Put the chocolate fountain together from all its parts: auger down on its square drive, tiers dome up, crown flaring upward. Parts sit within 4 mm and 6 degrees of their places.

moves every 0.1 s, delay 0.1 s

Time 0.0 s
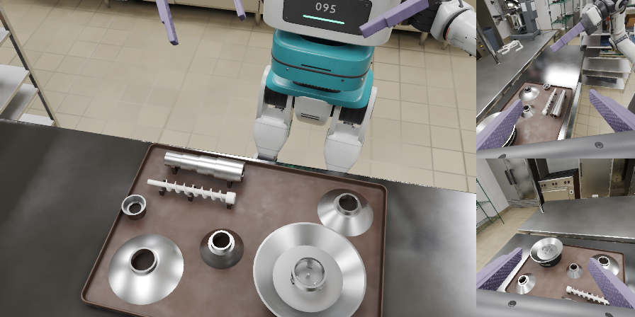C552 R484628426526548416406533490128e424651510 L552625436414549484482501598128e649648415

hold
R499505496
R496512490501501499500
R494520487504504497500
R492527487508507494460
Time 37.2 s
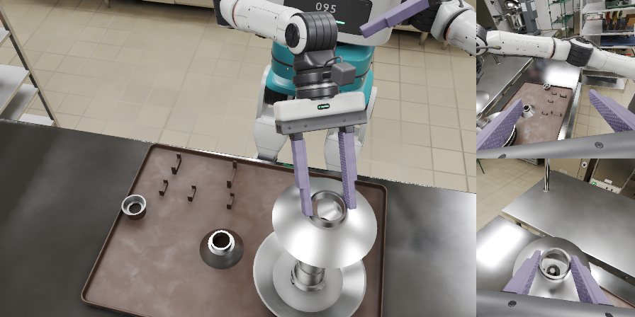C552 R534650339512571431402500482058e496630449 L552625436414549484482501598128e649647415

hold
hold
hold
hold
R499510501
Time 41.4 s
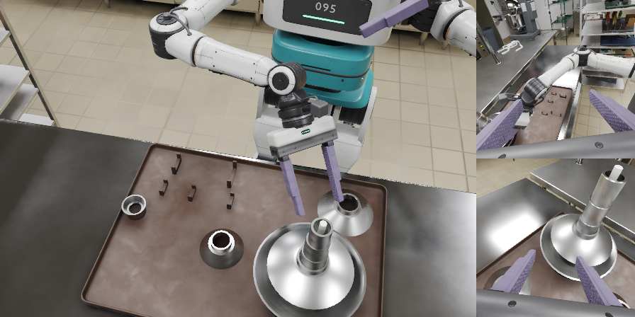C552 R543697374530572437410500456078e458655457 L552625436414549484482500598128e649648415

R526530541501483500500e491513506
R526532537501483500500
R525532527500485500500
R523529517500488500500
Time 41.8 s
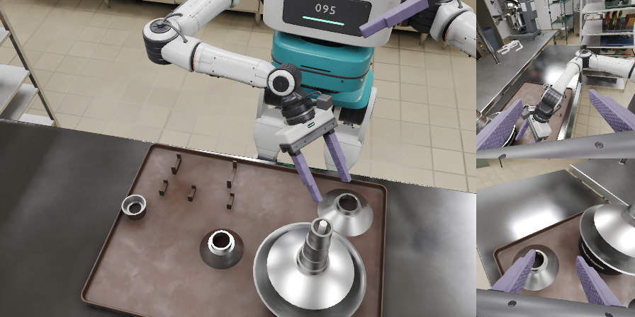C552 R553709389543572446422500437078e456660458 L552625436414549484482501598128e648648415

R518524507501493500500
R513517499
R507509497500499500500
hold
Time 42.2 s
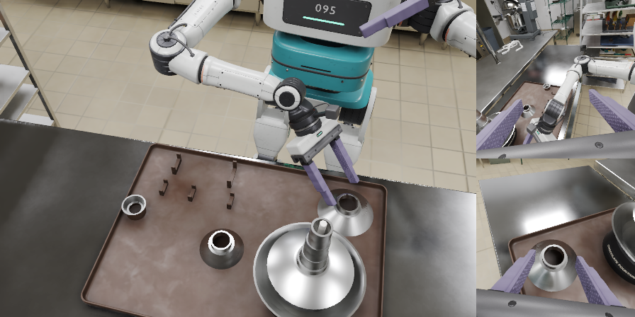C552 R561720393549572451430500429078e460667457 L552625436414549484482501598128e648648415

R499500500
hold
R500500500
hold
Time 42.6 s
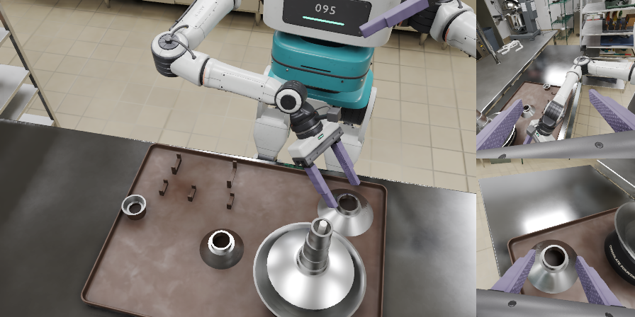C552 R561720393550572451430500428078e459667457 L552625436414549484482501598128e648648415

R503504498
R507510494
R509513492
R509512492500500499500
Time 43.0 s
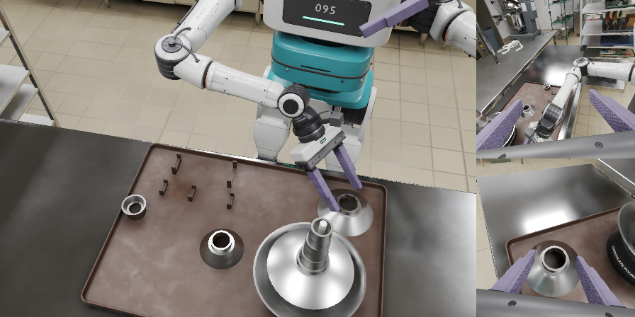C552 R564724391550572452430500428078e462669455 L552625436414549484482501598128e648648415

R505508495
R502503498
hold
hold
R500500500500500500460
